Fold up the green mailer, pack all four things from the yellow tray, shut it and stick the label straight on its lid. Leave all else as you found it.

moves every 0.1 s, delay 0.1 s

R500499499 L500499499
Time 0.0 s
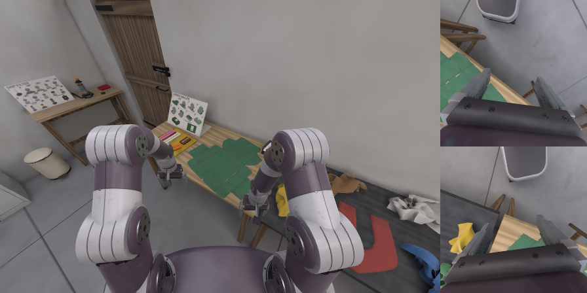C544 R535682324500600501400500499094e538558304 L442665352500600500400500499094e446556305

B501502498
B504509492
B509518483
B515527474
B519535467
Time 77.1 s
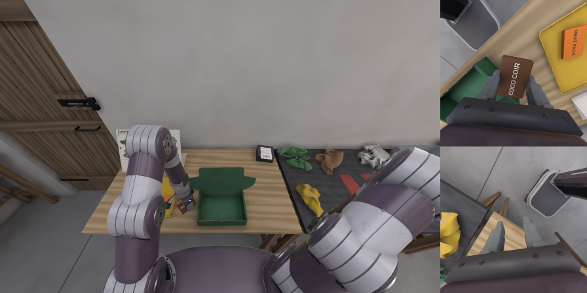C544 R593680294500600500430500428040e578556284 L462690335499600500443499582054e462565317

L568499495499532499500
L568499502500531499500
L568500509500526498500
L566500514500520498500
L554499515500511499500
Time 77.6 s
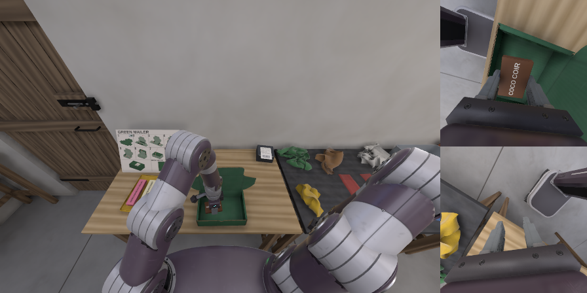C544 R593680294500600500430500428040e578556284 L497690336499600500492500600054e484569312

L540498513500504499500
L523498508500501498500
hold
hold
hold
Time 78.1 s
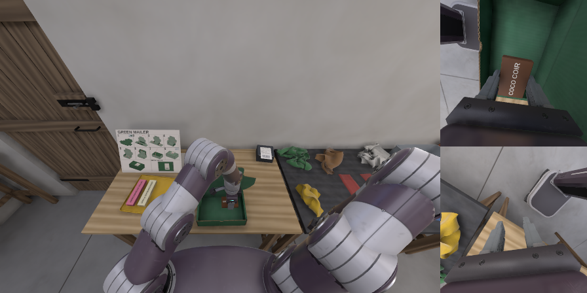C544 R593680294500600500430500428040e578556284 L511690340500600500499500600054e489572311

L501518500
L502537501
L501546500
L500543500
L499533499
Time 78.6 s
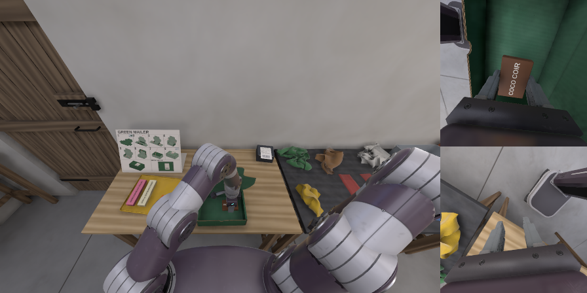C544 R593680294500600500430500428040e578556284 L512707340500600499499501600054e493586317

L499523499
L499512499
L499504499501500500519
hold
L499499499500500500500
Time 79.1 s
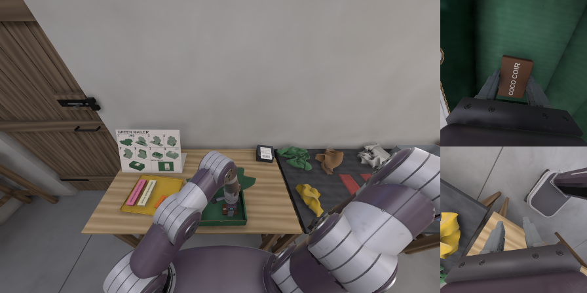C544 R593680294500600500430500428040e578556284 L512713340500600500499500600073e495591318

hold
hold
hold
L499484499
L499469499
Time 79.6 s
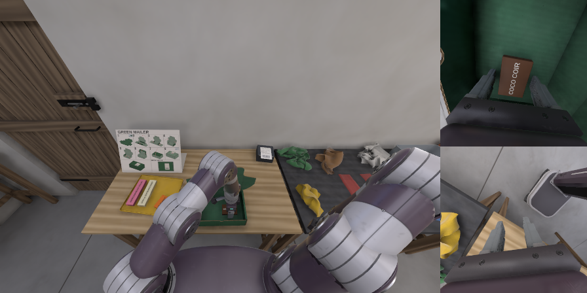C544 R593680294500600500430500428040e578556284 L511711340500600500499500600073e494589318

L499462499
L499463499
L498465499
L492469498
L471481496500496500500
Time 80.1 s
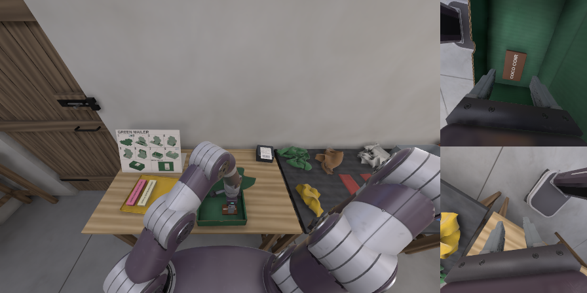C544 R593680294500600500430500428040e578556284 L510693340500600500499500600073e489575313

L449492494500491500500
L437499493499486500500
L435500493499482500503
L435500494500479501500
L436499497500477501500
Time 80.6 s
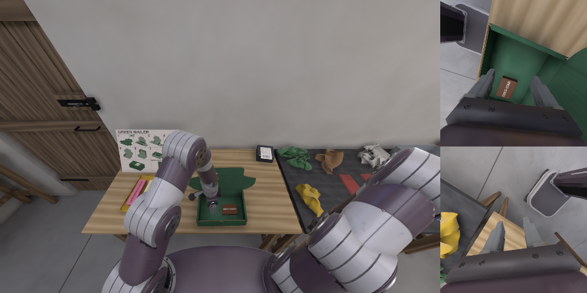C544 R593680294500600500430500428040e578556284 L481691338501600500473500596076e471568316

L436499499500476501500
L435500501500476501505
L435504504500475501500
L435507506500474501500
L436507510500473501500
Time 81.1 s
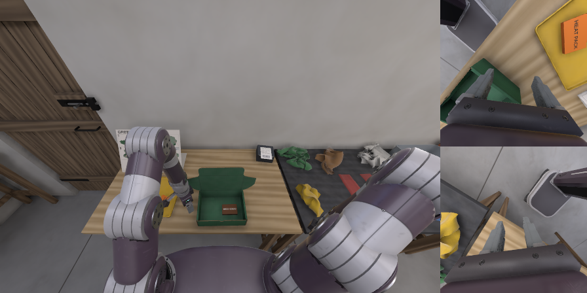C544 R593680294500600500430500428040e579556284 L448693340501600500434501575081e448568320

L437505513500473501500
L438502517500472501500
L440500520500474502500
L450500519500483502500
L463500516
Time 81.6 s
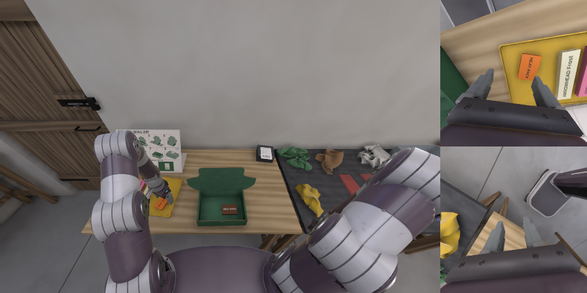C544 R593680294500600500430500428040e579556284 L418694349501600500409501540081e428573320

L479499510
hold
hold
hold
L500520500500500500497
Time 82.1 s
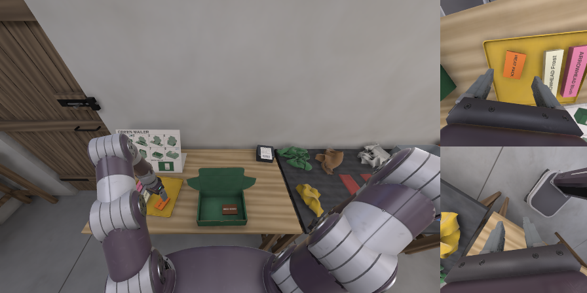C544 R593680294500600500430500428040e579556284 L413694351500600500408500539081e425575321

L499540501500501500500
L499545501
L499536500
L500523499
L500511498
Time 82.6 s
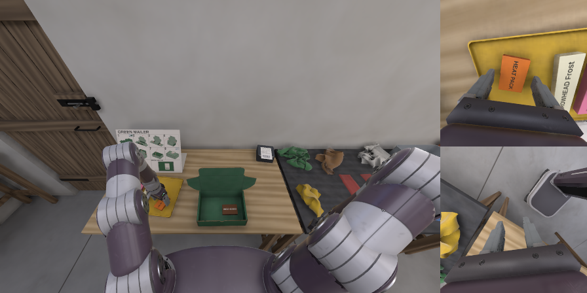C544 R593680294500600500430500428040e579556284 L413713352500600499408500540078e422590327

L500503499
hold
hold
L500500499500500500497
hold
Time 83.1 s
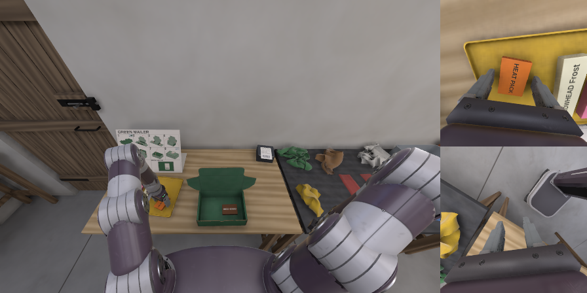C544 R593680294500600500430500428040e579556284 L413713352500600500408500540075e422591328

L500499499500500500497
hold
L500499499500500500497
hold
L500499499501500500497
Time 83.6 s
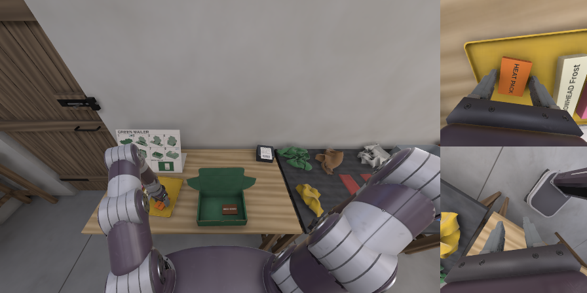C544 R593680294500600500430500428040e579556284 L413713352500600499408500540069e422591328

hold
L500499499500500500497
hold
L500500500500500500497
hold
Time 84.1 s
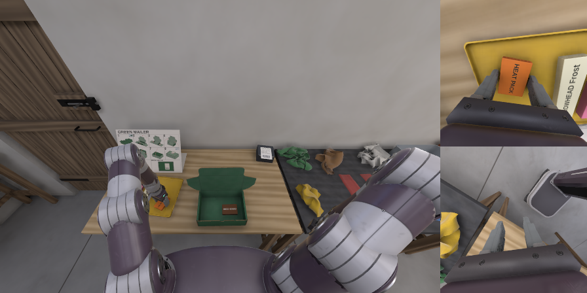C544 R593680294500600500430500428040e579556284 L413713352500600500408500540060e422591328

L500499499500500500497
hold
L500499499500500500497
hold
L500499499500500500497
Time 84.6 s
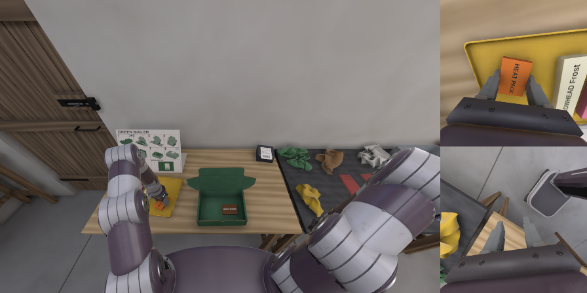C544 R593680294500600500430500428040e579556284 L413713352500600500408500540054e422591328

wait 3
L500486499
L502473498500501500500
L517472491500504500500
L534479483500509500500
L545482479500517500500
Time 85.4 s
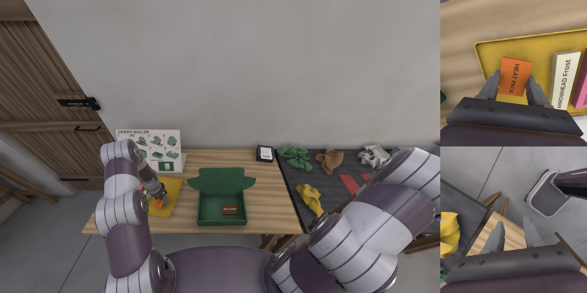C544 R593680294500600500430500428040e579556284 L418705349500600500410500544054e428581325

L550480478500523499500
L551475480500526499500
L552472483499527499500
Re499500500 L555477486499529500500e541477490
L558485489499531499500
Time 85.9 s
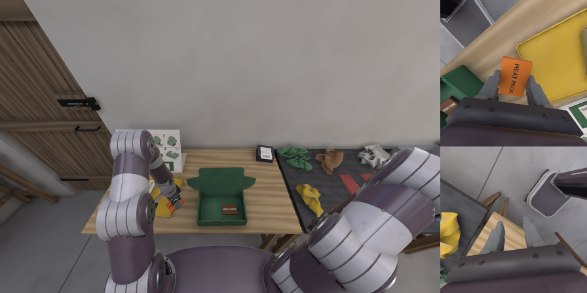C544 R593680294500600500430500428040e578556284 L443693340499600500436499577054e447567319

L560493493500532499500
L561498496500532499500
L562499500500531499500
L561499503499529499500
L551499505499519499500
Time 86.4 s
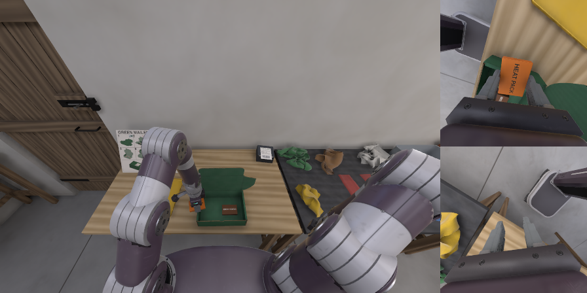C544 R593681294500600500430500428040e578556284 L475691338499600500487500599054e470567316

L538498505
L521498503
hold
hold
L499500500
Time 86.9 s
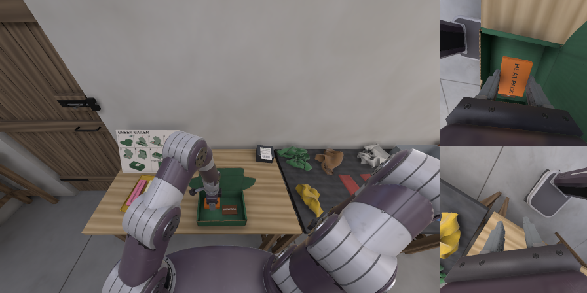C544 R593681294500600500430500428040e578556284 L488690340499600499499501600054e476569315

L499503500501500499500
L499519500
L498536500
L498544500
L498542500
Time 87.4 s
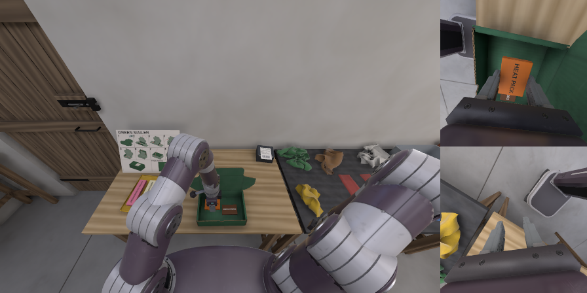C544 R593681294500600500430500428040e578556284 L488701340500600500499500600054e478579321

L498533499
L499523499
L499511499
L499504499500500500519
hold
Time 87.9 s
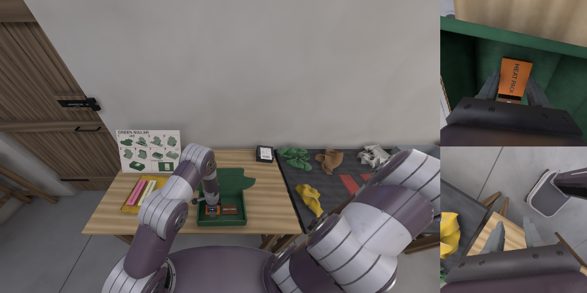C544 R593681294500600500430500428040e578556284 L488714340500600500499500600054e480588325

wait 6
L499499499
hold
hold
L499484499
L499470499
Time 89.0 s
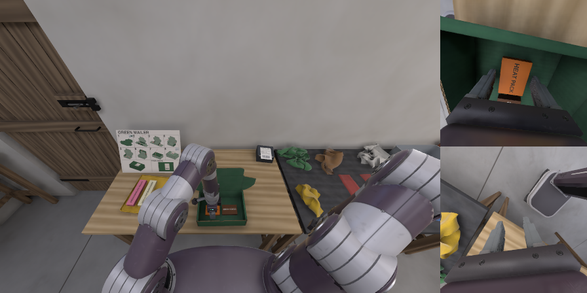C544 R593681294500600500430500428040e578556284 L488714340500600500499500600073e480587324

L499462499
L498463499
L496465498
L491469495500498500500
L476481490500485500500
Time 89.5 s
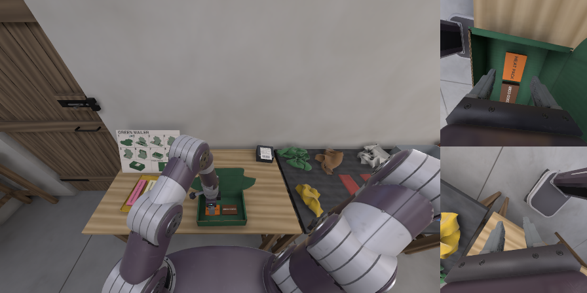C544 R593681294500600500430500428040e578556284 L487695340500600500498500600073e475571316

L459492487500471500497
L445499491499463500500
L438500498499461500500
L434502506500461501500
L432503513500463501500
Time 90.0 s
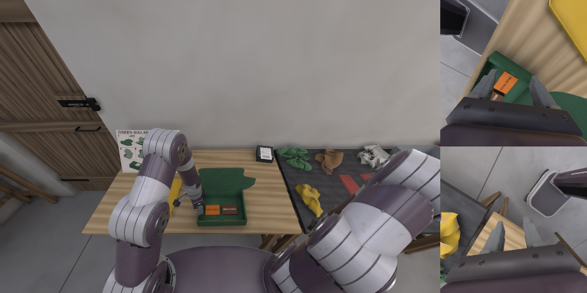C544 R593681294500600500430500428040e578556284 L462692337501600500446501584070e456568318

L431506518500466501500
L431506521500469501500
L431504524500471501500
L432501526500473501500
L432500528500474502500
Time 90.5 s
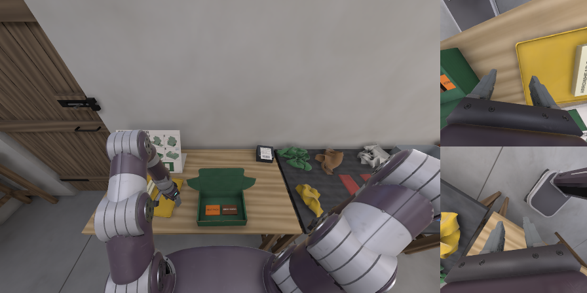C544 R593681294500600500430500428040e579556284 L428695347502600500409502541070e431574321

L433500530500477502500
L434499532501482502500
L436499531501489501500
L446499526501494501500
L459499520
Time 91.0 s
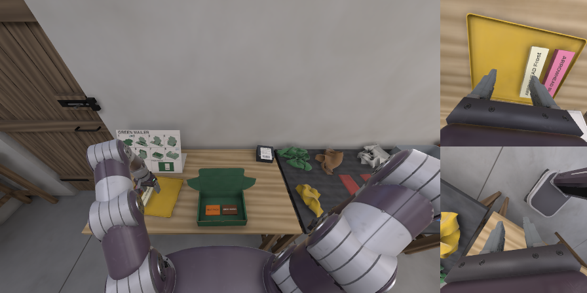C544 R593681294500600500430500428040e579556284 L395695363502600500401502510070e414586323

L477499511
L492499504
hold
L501499500500500501500
hold
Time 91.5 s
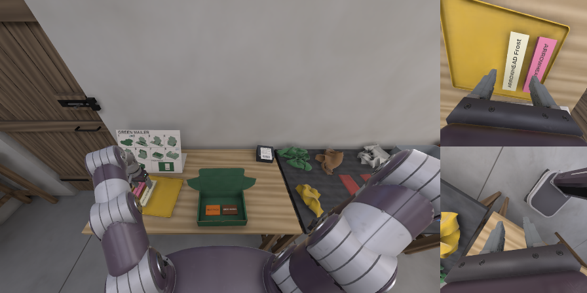C544 R593681294500600500430500428040e579556284 L387695367500600500400500509070e412590323

hold
hold
L500499499
hold
hold
L501499499
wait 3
L500511499500500500495
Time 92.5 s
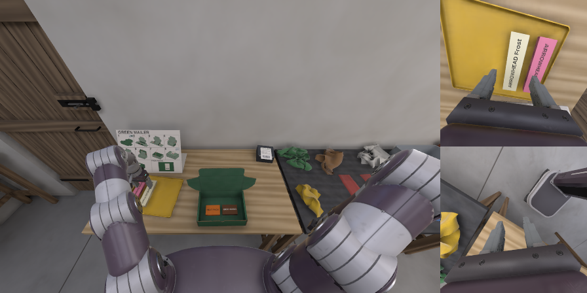C544 R593681294500600500430500428040e579556284 L387695368500600500400500509070e412590323

L501523499500500500492
L501529499
L501527499
L501517498
hold
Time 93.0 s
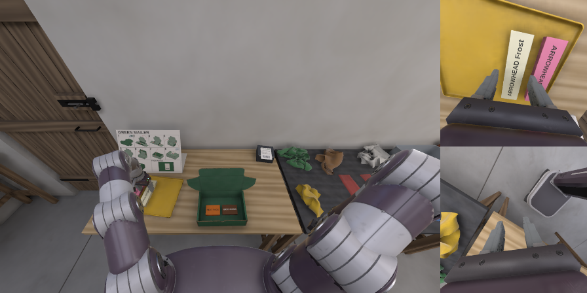C544 R593681294500600500430500428040e579556284 L387707367500600499400500509062e411599326

L500499499
hold
hold
L500501500
L500503499
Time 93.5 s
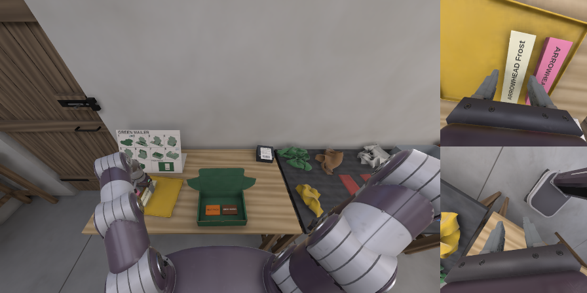C544 R593681294500600500430500428040e579556284 L387708367500600500400500509062e411599326

L500508499
L500511499
L501508499
hold
hold
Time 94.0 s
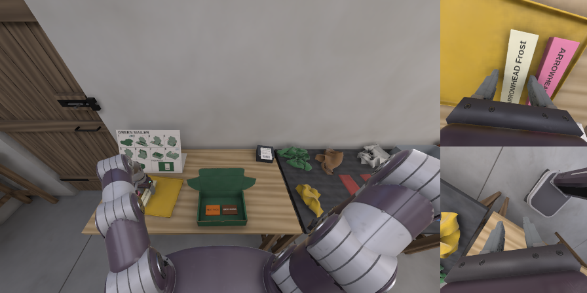C544 R593681294500600500430500428040e579556284 L387712367500600500400500509062e411603326

L500499499
L500500499
L500504499
L500508499
L500506499
hold
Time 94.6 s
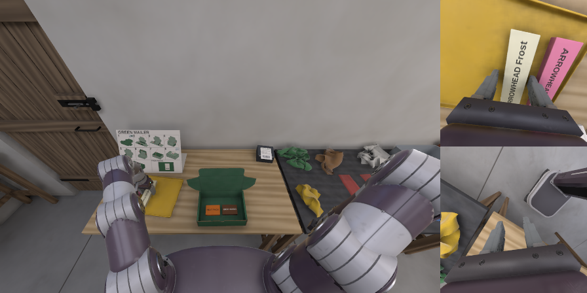C544 R593681294500600500430500428040e579556284 L387714367500600500400500509062e410605327

hold
L500499499500500500497
hold
L500499499500500500497
hold
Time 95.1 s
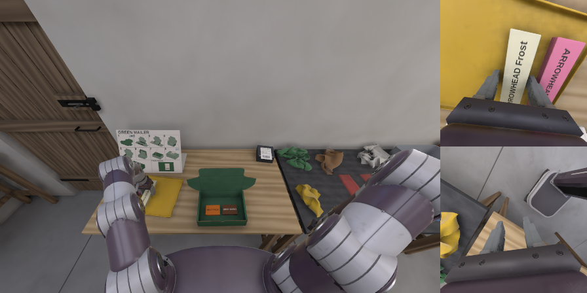C544 R593681294500600500430500428040e579556284 L387714367500600500400500509056e410605327

L501499499501500500497
hold
L500499500500500500497
hold
L500499499500500500497
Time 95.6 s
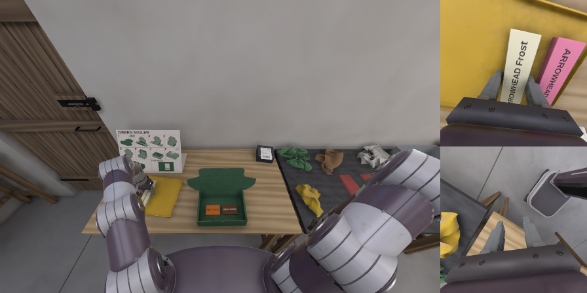C544 R593681294500600500430500428040e579556284 L387714367500600500400500509050e410605327

hold
L500499499500500500497
hold
L500499500500500500497
hold
hold
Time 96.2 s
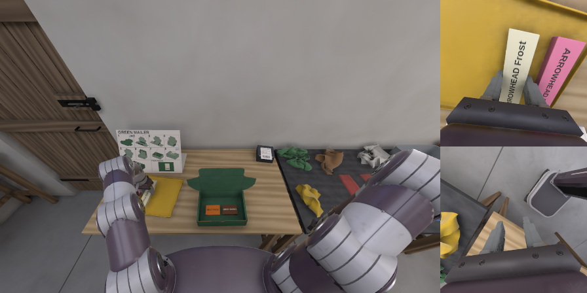C544 R593681294500600500430500428040e579556284 L387714367500600500400500509044e410605327

hold
L501483498
L503469496500501500500
L518471483500505500500
L536482467500510500500
L549490458500519500500
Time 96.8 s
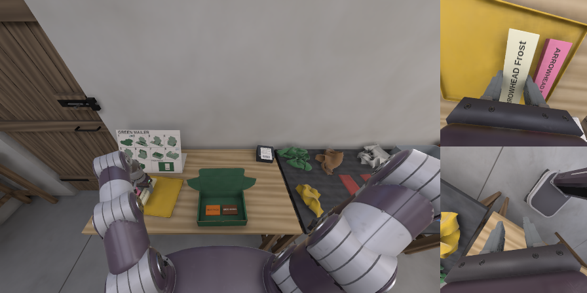C544 R593681294500600500430500428040e579556284 L392705363500600500401500514044e414591324

L556492458500527500500
L560491461499531499500
L562487466499531499500
L560478472499529499500
L559471477499528500500
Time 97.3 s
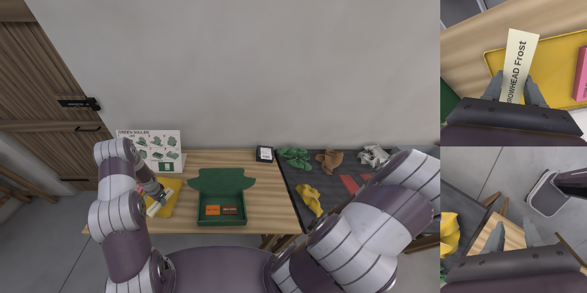C544 R593681294500600500430500428040e579556284 L422700344500600501419499559044e431574320

L562475481499528499500
L566485484499529499500
L569493489499530499500
L570497494500530499500
L571499498500529499500
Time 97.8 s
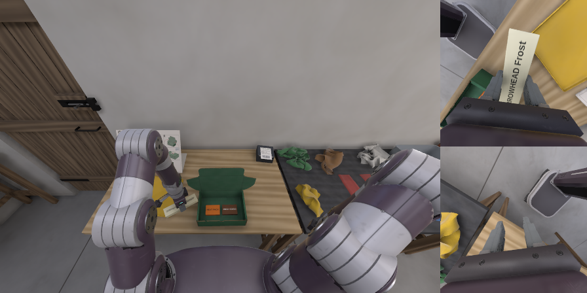C544 R593681294500600500430500428040e578556284 L455691336499600500459499591044e456566316

L571499501500527498500
L571500505499523498500
L568500508499517498500
L558499509500510499500
L544497508
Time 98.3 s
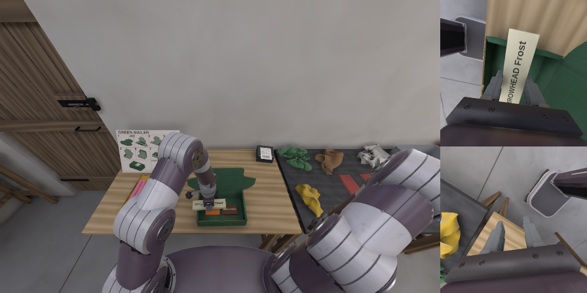C544 R593681294500600500430500428040e578556284 L490691338499600500497500600044e479570313

L524498504
hold
hold
L500499499
L500502499500500499500
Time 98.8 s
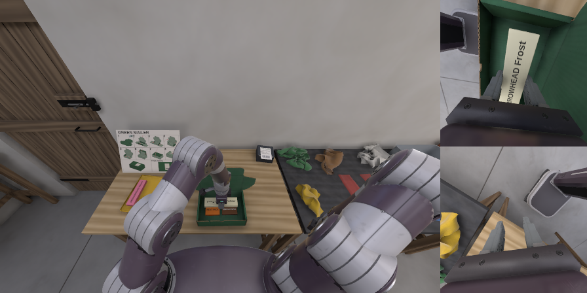C544 R593681294500600500430500428040e578556284 L499690340499600500499500600044e482571312

L500516501
L499531501
L500536501
L500534500
L499527499
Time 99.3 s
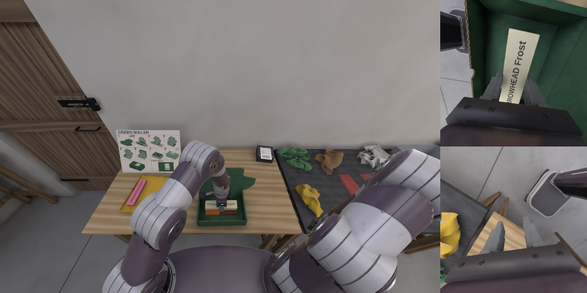C544 R593681294500600500430500428040e578556284 L500703340500600499499501600044e485582318

L499519499
L499509500
L499503499500500500519
hold
hold
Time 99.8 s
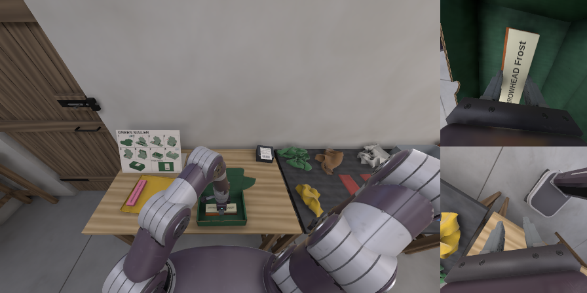C544 R593681294500600500430500428040e578556284 L499710340500600499499501600062e486587320

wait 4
L499499499
hold
L498499499
hold
L499499499
hold
L499497499
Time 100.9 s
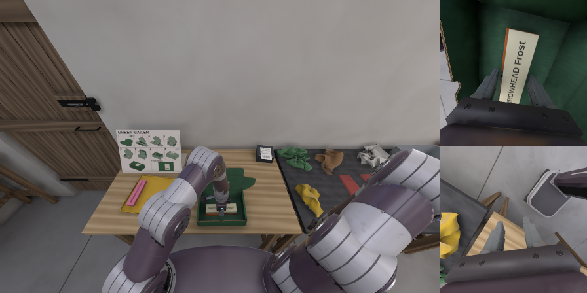C544 R593681294500600500430500428040e578556284 L499710340500600500499500600063e486587319

L499488499
L499478499
L499474499
L499472499
L497471498
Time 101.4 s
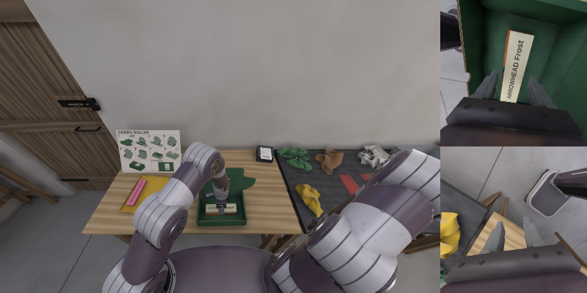C544 R593681294500600500430500428040e578556284 L499698340500600500499500600063e484578316

L491471496500498500500
L470482491500488500500
L447493487500477500503
Re499500500 L434499489500470500500e463489509
L431500495500468500500
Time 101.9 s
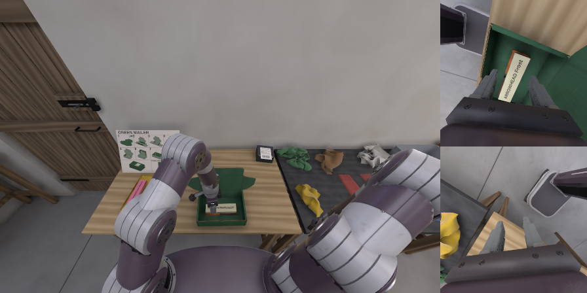C544 R592681294500600500430500428040e578557284 L481692337501600500471500596066e471569315

L431500501499468501500
L432501504499470501504
L432504509500472501500
L433508512500474501500
L433507514500475501500
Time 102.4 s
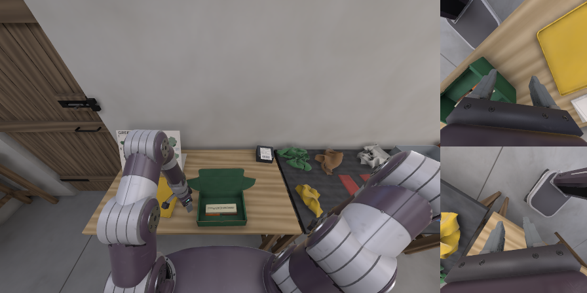C544 R593682294500600500430500428040e578557284 L446694340501600500427501569070e446570319

L433504516500476502503
L433502519500477502500
L433501520500478502500
L433500522501479501500
L434500523500480501500
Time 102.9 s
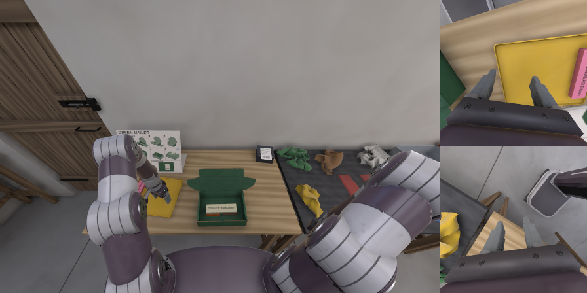C544 R593682294500600500430500428040e578557284 L412695350501600500406501534073e424576320

L435500524500481501500
L435500525500483502500
L435499526501488502500
L438499525501494501500
L448500521501498501500
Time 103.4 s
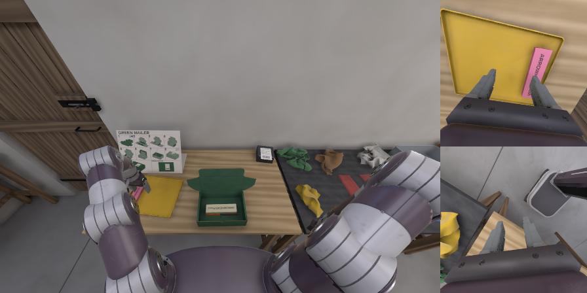C544 R593682294500600500430500428040e579557284 L380695364501600500401501510073e408591321

L461501516
L478500509
L492499503
hold
hold
